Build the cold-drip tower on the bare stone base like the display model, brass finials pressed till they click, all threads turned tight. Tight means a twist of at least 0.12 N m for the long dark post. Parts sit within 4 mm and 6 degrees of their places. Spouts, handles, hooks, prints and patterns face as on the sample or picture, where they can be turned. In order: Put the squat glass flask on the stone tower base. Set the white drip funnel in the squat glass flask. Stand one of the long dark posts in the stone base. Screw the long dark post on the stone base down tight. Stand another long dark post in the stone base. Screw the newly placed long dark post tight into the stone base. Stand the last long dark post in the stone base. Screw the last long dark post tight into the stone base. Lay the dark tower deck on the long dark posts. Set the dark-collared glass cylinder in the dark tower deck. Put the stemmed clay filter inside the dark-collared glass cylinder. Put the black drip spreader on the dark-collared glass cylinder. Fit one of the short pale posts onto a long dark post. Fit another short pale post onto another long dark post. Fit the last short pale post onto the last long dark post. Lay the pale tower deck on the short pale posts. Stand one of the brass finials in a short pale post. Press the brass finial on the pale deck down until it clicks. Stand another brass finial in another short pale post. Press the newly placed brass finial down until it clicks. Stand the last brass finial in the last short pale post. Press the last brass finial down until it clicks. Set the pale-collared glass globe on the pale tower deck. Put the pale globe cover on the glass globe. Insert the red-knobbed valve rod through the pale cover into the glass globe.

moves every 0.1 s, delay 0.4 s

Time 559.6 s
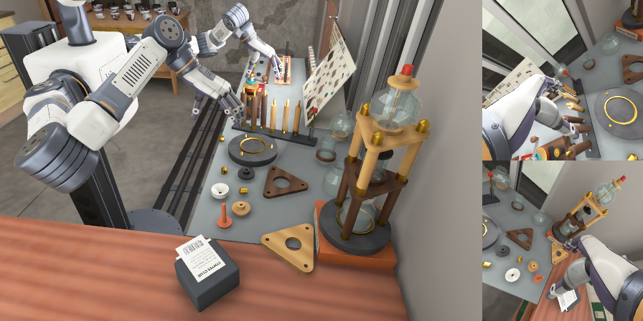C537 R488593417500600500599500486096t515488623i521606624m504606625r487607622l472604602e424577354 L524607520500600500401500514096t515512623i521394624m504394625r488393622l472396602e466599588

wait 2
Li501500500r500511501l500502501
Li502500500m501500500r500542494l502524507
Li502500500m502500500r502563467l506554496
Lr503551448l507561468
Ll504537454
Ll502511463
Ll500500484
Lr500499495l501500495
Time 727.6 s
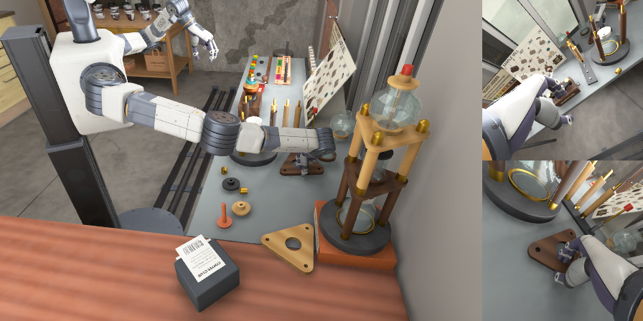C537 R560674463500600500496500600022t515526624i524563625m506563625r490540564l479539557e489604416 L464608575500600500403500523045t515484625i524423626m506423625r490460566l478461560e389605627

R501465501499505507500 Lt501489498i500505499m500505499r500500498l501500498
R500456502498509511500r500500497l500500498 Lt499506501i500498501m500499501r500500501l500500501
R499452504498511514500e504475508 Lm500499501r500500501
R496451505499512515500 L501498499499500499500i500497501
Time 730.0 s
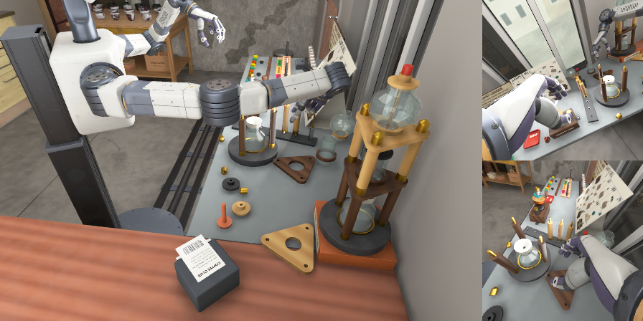C537 R549626473457590506529508595069t515504625i524589626m506587626r490540566l479539560e491584416 L475588566521593468405527517039t515480624i524426626m506426625r490460566l478461559e394607625

R501547483501487486500
R509539473501488486500
R515529465502488487500
R519522463502488487500 L500500500
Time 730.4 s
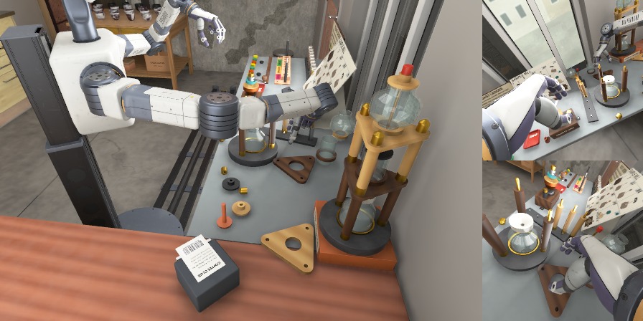C537 R548647473474597499513504599076t515501625i524592626m506592626r490540566l479539560e489591411 L475589566521593468405527517039t515480624i524426626m506426625r490460566l478461559e394607625

R517518470503491489500
R513519479502493492500
R507517490
R503513497
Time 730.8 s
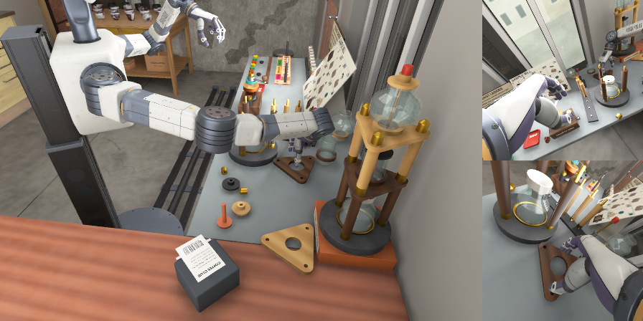C537 R553660460493600499497501600077t515501625i524592626m506592626r490540566l479539560e487598408 L475588566521593468405527517039t515480624i524426626m506426625r490460566l478461559e395607625

R501507500
hold
hold
hold
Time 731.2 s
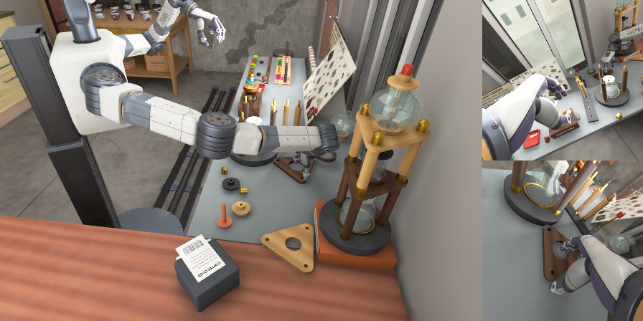C537 R557667455500600500490499600077t515501625i524592626m506592626r490540566l479539560e488602410 L475589566521593468405527517039t515480624i524426626m506426625r490460566l478461559e394607625

R500506500e499499501
R500512500t500504500i500497500m500495500
R500515500
R499515500t500504500i500497500m500495500
R500509500t500504500i500497500m500495500
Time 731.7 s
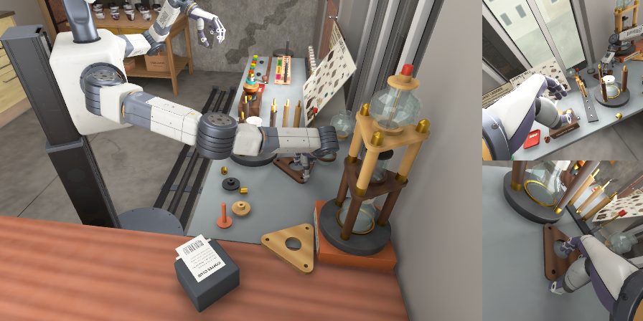C537 R557668455500600500491500600077t515501625i524592626m506592626r490540566l479539560e488602410 L475588566521593468405527517039t515480624i524426626m506426625r490460566l478461559e394607625

Rt500504500i500497500m500495500
Rt500504500i500496500m500495500
Rt500504500i500496500m500495500
Rt500499500i500496500m500499500
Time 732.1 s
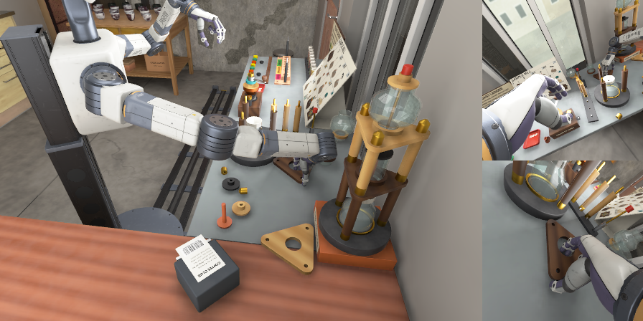C537 R557674455500600500491500600067t515505625i524588626m506587626r490540566l479539560e488605412 L475589566521593468405527517039t515480624i524426626m506426625r490460566l478461559e394607625

Ri500496500
Ri500501500
Rt500510500i499498500m500495499r500500499l500501499
Rt501519499i499495499m500492498r500500497l500500497
R500499499t501523498i499490499m500489498l501500497
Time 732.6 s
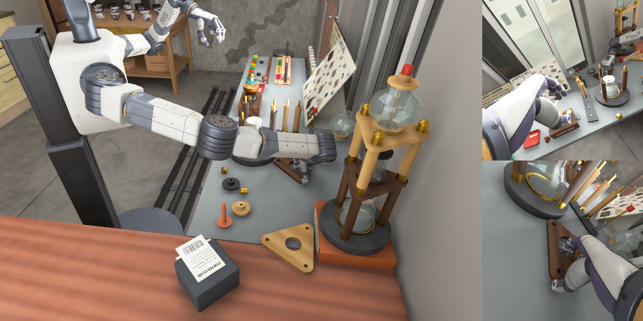C537 R557674455500600500491500600062t515507625i524584626m506583626r490540566l479539560e488605412 L475588566521593468405527517039t515480624i524426626m506426625r490460566l478461559e394607625

R500497499i500490499m500489498r500500497l501500497
R500493498t501522497i500488499m499487497r500500497l501501497
R499489497
R499489496r500500497l500500498
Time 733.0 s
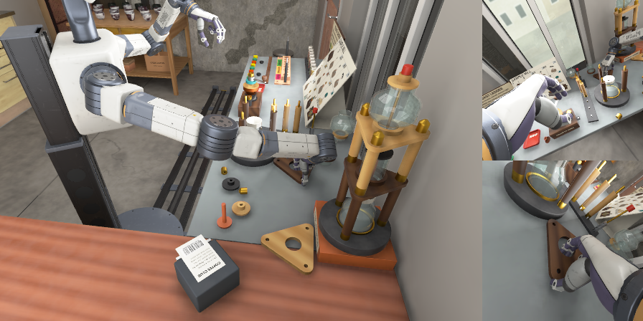C537 R557674455500600500491500600058t515510625i523583625m507582625r490540563l479539557e488605412 L475589566521593468405527517039t515480624i524426626m506426625r490460566l478461559e394607625

R500491496l500500498
R500494498r500501497l500500498
hold
hold
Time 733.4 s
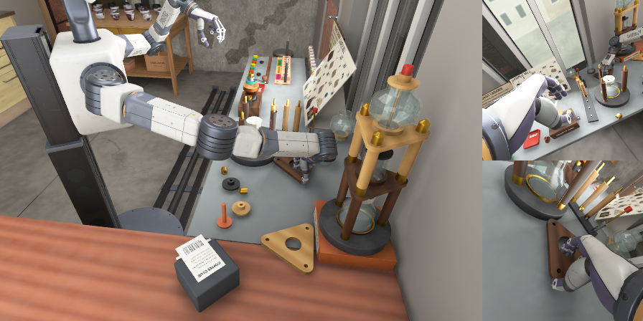C537 R557671454500600500491500600057t515510625i524582625m507582625r490540561l479540555e487603410 L475589566521593468405527517039t515480624i524426626m506426625r490460566l478461559e394607625

Rm499488498r500501499l500501499
hold
R500498500 L501500500499500500500t500506500i500495500m500494500
R500492500r499501499l500501499 L505501499496498502500t500517500i500483500m500483500
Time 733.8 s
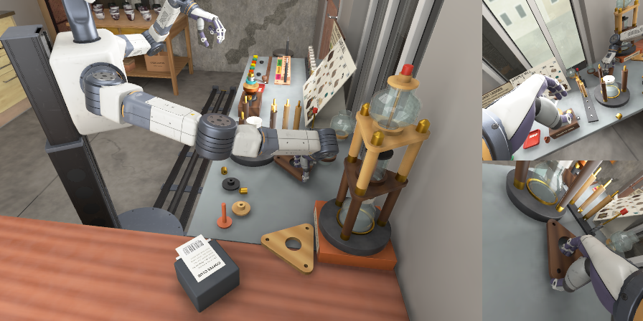C537 R557669453500600500491500600057t515510625i524582625m507581625r490541558l479540552e487602409 L475589566521593468405527517039t515480624i524426626m506426625r490460566l478461559e394607625

R500486500 L510502497492497503500
R499482500 L516503496488495505500
R496480501 L520503495485494506500
R487474502e492483479 L522503495483493507500
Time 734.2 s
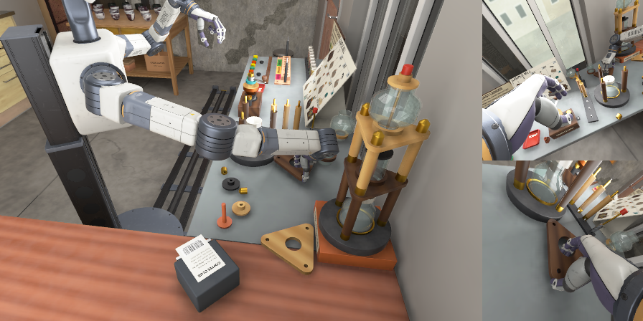C537 R557668453500600500491500600057t515510625i524582625m507581625r490542557l478541551e487602409 L476589566521592467405527516052t514486625i524420626m507419625r490460566l478461559e395607625

R478469503500501502500 L521504494483493507500
R472463502501505507500 L520504494483493507500
R471459501502509512500 L520504494484493507500
R473456500503511516500 L522504494484493507500
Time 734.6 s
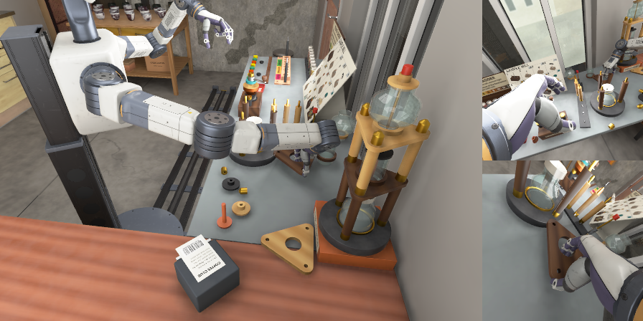C537 R554658454500600500491500600057t515510625i524582625m507581625r490542556l478542551e486598404 L484590563516584448402520502073t514497624i524409626m507409625r490460566l478461559e400610622

R474454500503512517500e490484483 L522504494483493507500
R476453499504512517500e490484486 L521504494483493506500
R477451500504512516500 L520504495483492506500
R479450501505511516500 L520505494484492507500
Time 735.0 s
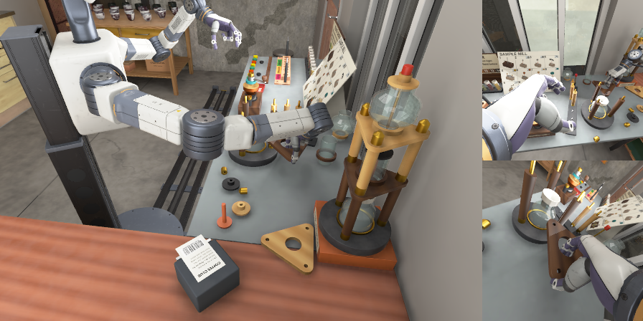C537 R543644454486599503501497600057t515510625i524582625m507581625r490542556l478542551e480591394 L491591561514574434401510491073t514497624i524409626m507409625r490460566l478461559e405613619

R482449504506511516500 L521504494484493507500
R484451508507511516500 L521505493484493507500
R486450513508512515500 L521505493483493507500
R487453520508512515500e495489496 L520505493483493507500
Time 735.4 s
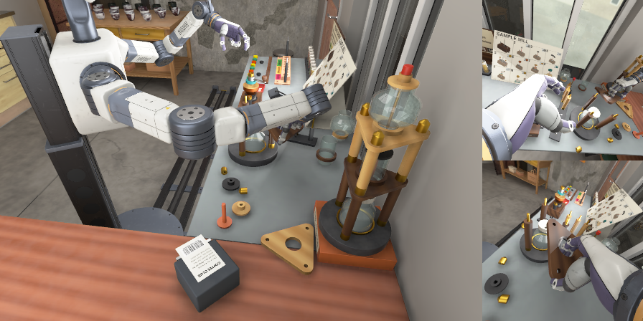C537 R532622455464592514520494598057t515509625i524582625m507581625r490542556l478542551e476585388 L501592557515556418402495479073t514497624i524409626m507409625r490460566l478461559e409617615

R489457526509512514500 L520504494483493506500
R490463534509511514500 L519504492483493506500
R491468540510511514500 L519504492483492507500
R491475545511512513500 L518503490484493507500
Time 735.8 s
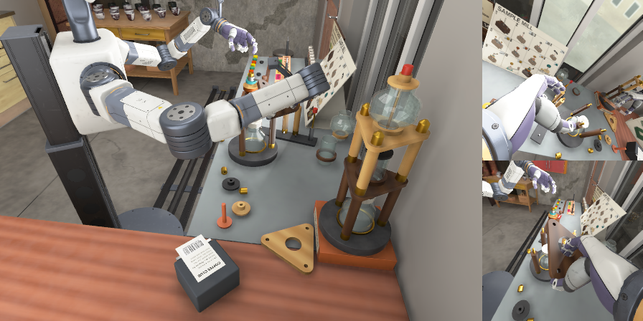C537 R526602462449581530538489592057t515509625i524582625m507581625r490542556l478542551e474582386 L509593554519537409406480473073t514497624i524409626m507409625r490460566l478461559e413621611

R491480548512512512500 L518502489484493507500
R491485549512512511500 L516501488484493507500
R491488549512512511500e506514506 L515501487483493507500
R490491550513512511500e508522507 L515500487483493507500
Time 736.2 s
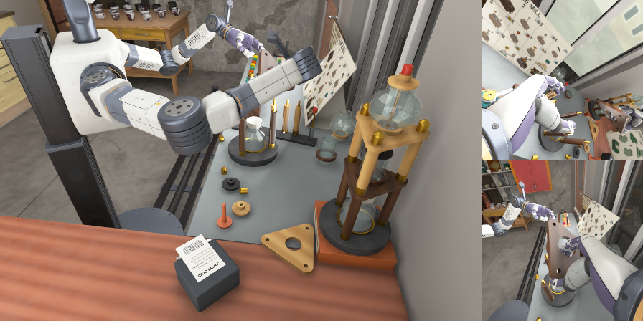C537 R522589479442565549554485583057t515509625i524582625m507581625r490542556l478542551e474581387 L517594550525517405411465470073t514497624i524409626m507409625r490460566l478461559e416626605

R489493548513512510500e508522508 L514499486483493507500
R489493543513511509500e505517508 L513498484484492506500
R489493536512510507500 L512500483484493507500
R491492526510508505500 L512496482483493507500
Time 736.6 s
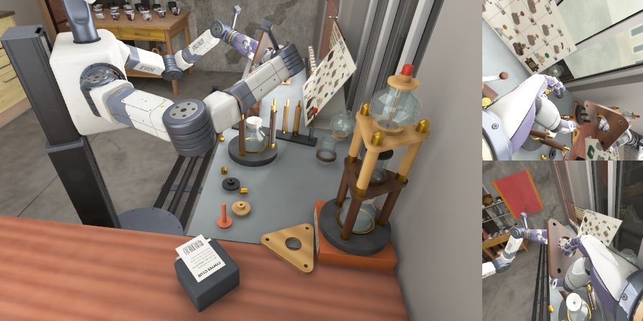C537 R518583500443546568569482570057t515509625i523582625m507581625r490542556l478542551e477586389 L524593545534498406419449472073t514497624i524409626m506409625r490460566l478461559e420630600

R493494514507505503500 L511496482483493507500
R497497506504503502500 L509496483486494506500
Rt500522497i500489499r500501499 L506496487489495504500
R500500500 L503498493494497502500
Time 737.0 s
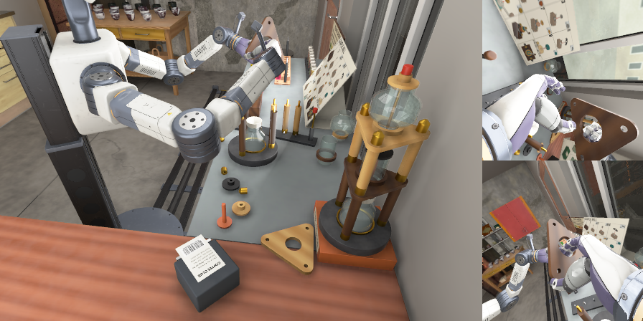C537 R515580513448531579578480559057t515509625i523582625m507581625r490542556l478542551e479591392 L528592540542483411426437477073t514497624i524409626m506409625r490460566l478461559e423633593

hold
hold
hold
hold
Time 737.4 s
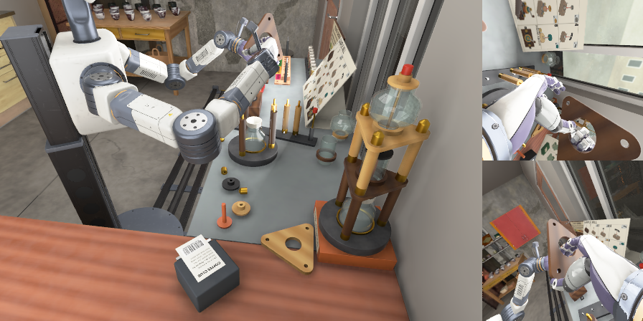C537 R514579514450528582580479556057t515509624i524582625m507581625r490543556l478542551e479591392 L531590534550472418431430482073t514497624i524409626m506409625r490460566l478461559e426636587

L502499497
L503498493
L505497488499500501500e506492501
L506496486e506487505
L506496489e506488503
L505497492e505494498
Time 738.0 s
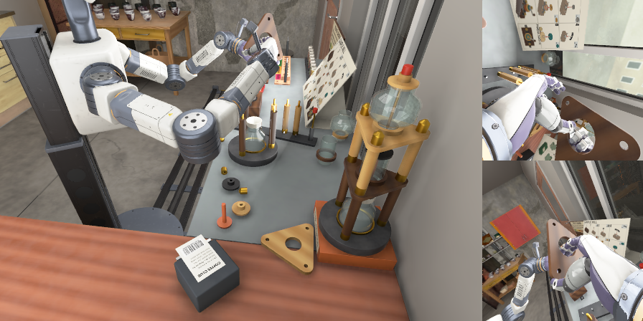C537 R514579514450528582580479556057t515509624i524582625m507581625r490543556l478542551e479591392 L532590533550472418431430482073t514497624i524409626m506409625r490460566l478461559e427635586

L503499495
hold
hold
Lt501495500i500504500m500505500
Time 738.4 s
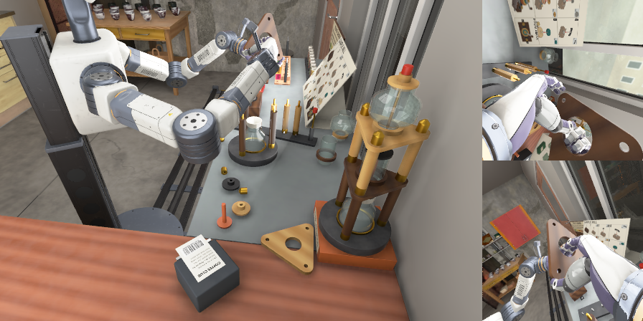C537 R514579514450528582580479556057t515509624i524582625m507581625r490543556l478542551e479591392 L534588529550471418432429483073t514497624i524409626m506409625r490460566l478461559e429631587

hold
Lt500495500i500504500m500505500
Lt500495500i500504500m500505500
Lt500495500i500504500m500505500
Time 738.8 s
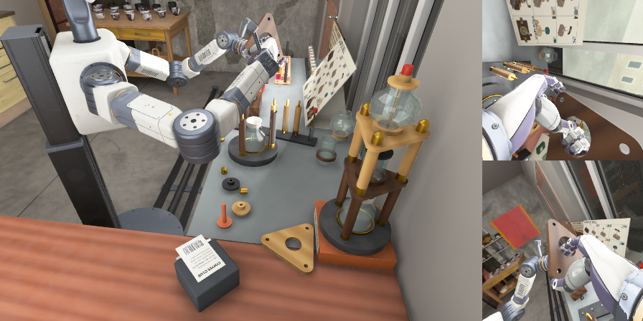C537 R514579514450528582580479556057t515509624i524582625m507581625r490543556l478542551e479591392 L535588528550472418432429483069t515495624i524411626m506412625r490460566l478461559e429631587

Lt500496500i500504500m500505500
Lt500501500i500504500m500499500
Lt500501500i500505500m500499500
Lt500495500i500501500m500503500
Lt501486499i500505499m500508499r500500497l501500498
Lt501478497i499509499m500511498
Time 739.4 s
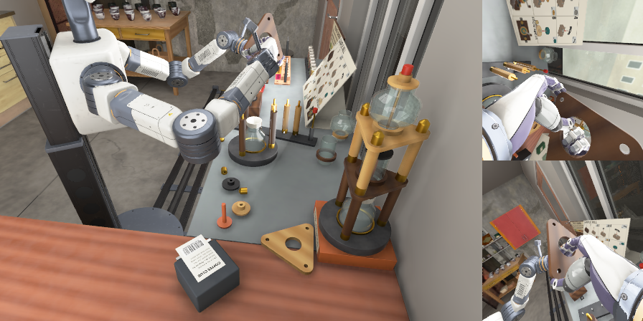C537 R514579514450528582580479556057t515509624i524582625m507581625r490543556l478542551e479591392 L535588528550472418432429483058t515491624i524418626m506417625r490460566l478461559e429631587

Lt501478497i499511499m500511498r500500497l501500497
Lt501477497i499512499m499512498r500500497
Lr500500497l501500498
Lr500500497l500500498
Lr500500497l500500498
hold
Lr500499497l500499498
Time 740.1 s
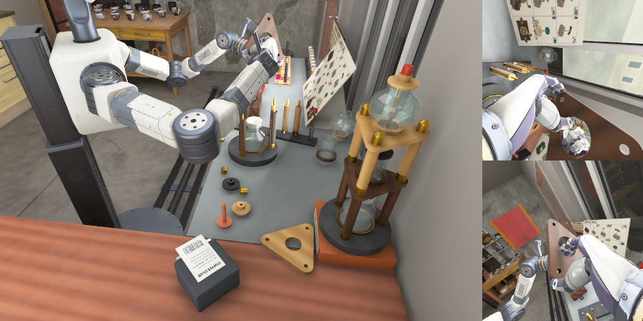C537 R514579514450528582580479556057t515509624i524582625m507581625r490543556l478542551e479591392 L535588528550472418432429483055t515488624i524418625m506418625r490460562l479461556e429631587

hold
hold
Rt501511499i500495500m499494499 Lr499499499l500499498
Rt499500500i500499500m500499500
Rt500498500i500502500m500502500
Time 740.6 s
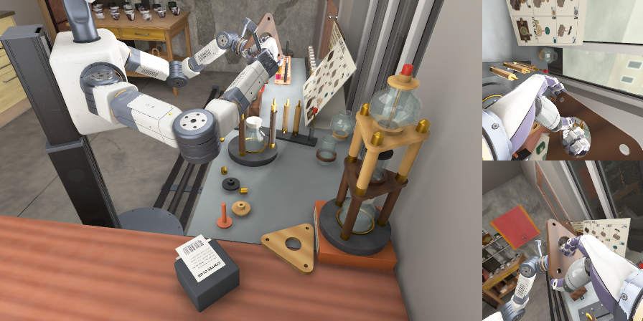C537 R514579514450528582580479556060t514507624i523582625m507582625r490543556l478542551e479591392 L535588528550472418432429483055t515488624i524419625m506419625r490459557l478459551e429631587

Rt500496500i500504500m500504500 Lr500498499
Rt501494500i500509500m500510500r500499502l500499501
Rt501494500r500497503l501497503
Rt500498500m500505500r500498506l501498505
Ri500501500r500499504
R502499498
R504498493t500501500r500500502l500501503
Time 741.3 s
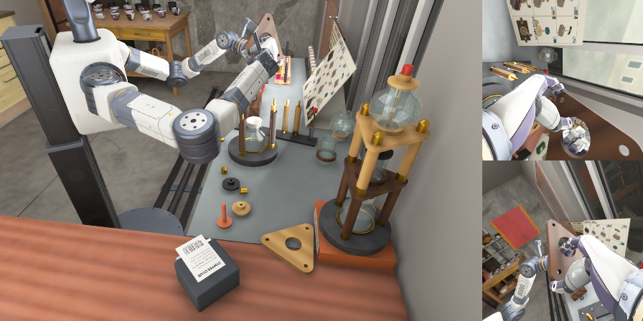C537 R514579514450528582580479556073t515502624i523590626m507590626r490542557l478540552e479591392 L535588528550472418432429483055t514488624i524419625m506418625r490457556l478459551e429631587

R509496486498500499500r500500502
R514494477497500498500r500500502
R518493470493501496500r500500502l500500501 L500500498502501500500
R519495466488501494500r500500502 L500502495506503500500
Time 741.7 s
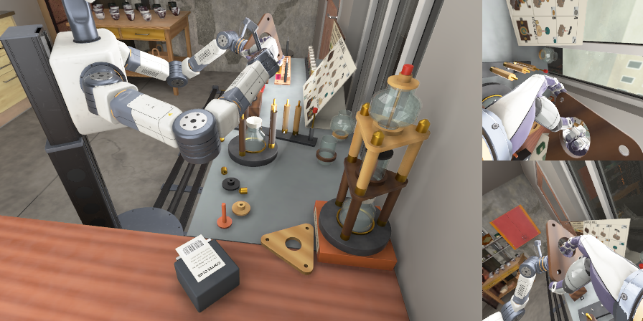C537 R515579513450528582580479556074t515502624i523591626m507591626r490540562l478540557e478591392 L535588528550472418432429483055t514488624i524419625m506418625r490457556l478459551e429631587

R518496466484502492500r500500502l500499501 L499503493511506499500
R518497466483502491500 L499504491515509499500
R518498467483502490500 L499504490517510499500
R518499467483501491500 L499504488518511500500
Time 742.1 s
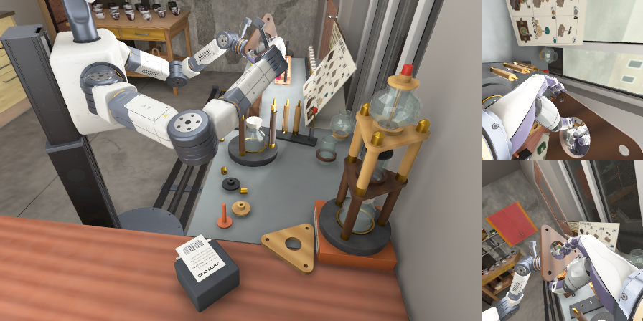C537 R521577502452538579579480558074t515502624i523591626m507591626r490540564l478540558e476588388 L535588527549474417431430482055t514488624i524419625m506418625r490457556l478459551e430630587

R517501467483501491500 L500504486518510500500
R516503468483501491500l501500500 L500503485518510499500
R515506469483502491500 L500502484517510498500
R515509469482502490500 L500500484518511498500
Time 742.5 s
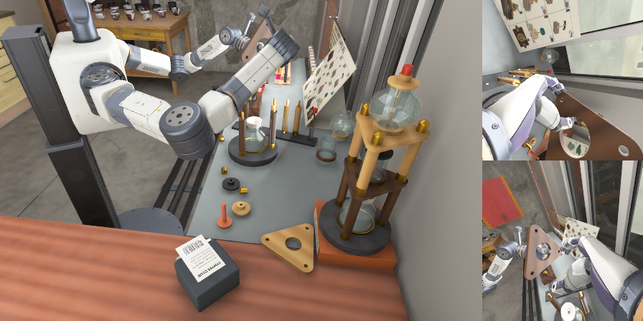C537 R530577486461563567579485560074t515502624i523591626m507591626r490540566l478539559e475583387 L534591522535496406427436475055t514488624i524419625m506418625r490457556l478459551e433623589

R514511470483502490500e495491496 L501498484518510499500
R513513470483501491500 L502495483518510498500t503477496m501512497l500499500
R512516470483501491500 L502494483517510498500
R512518471483502491500 L503492483517511498500
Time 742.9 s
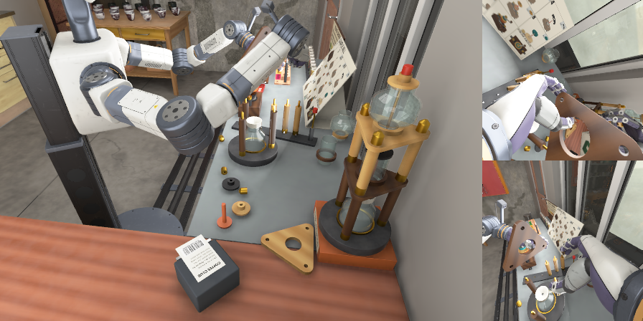C537 R536581473472582550578489561074t515502624i523591626m507591626r490540566l479539559e474580386 L533593516522519404422445471055t514488624i524419625m506418625r490457556l478459551e438615587

R512521472483502491500 L503493483518511498500
R511521472483502491500 L502494482518510497500
R510520472483501491500 L500497483517510497500
R510520472483501491500 L499500483517510496500
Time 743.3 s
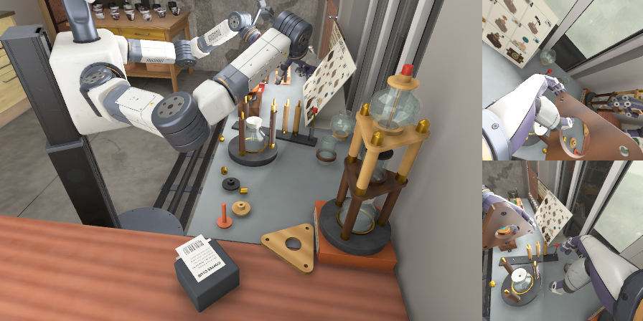C537 R542588460484594530579494561074t515502624i523591626m507591626r490540566l479539559e472578385 L534591509509542409416454471055t515488624i524419625m507418625r490457556l478458551e444604582

R509517477486501492500 L498505484517510496500
R507512484490501494500 L498509486517510496500e505478490
R504507490494501497500 L498512488517510497500e502473493
Re499498499 L498513489517510496500e501471494
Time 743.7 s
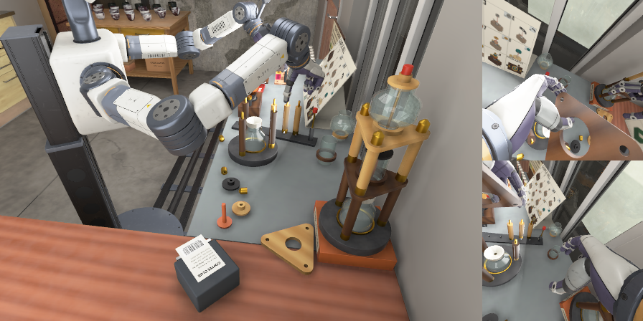C537 R546596449495599510579498561074t515502624i523591626m507591626r490540566l479539559e470579382 L533591504500560420411464473055t515488624i524419625m507419625r490457556l478458551e448593574

L498515490517510496500e500474493
R500499501500500499500 L498514491517510495500e500473493
L497516493517510495500e500476492
R500500500 L498516493517510495500e500482490
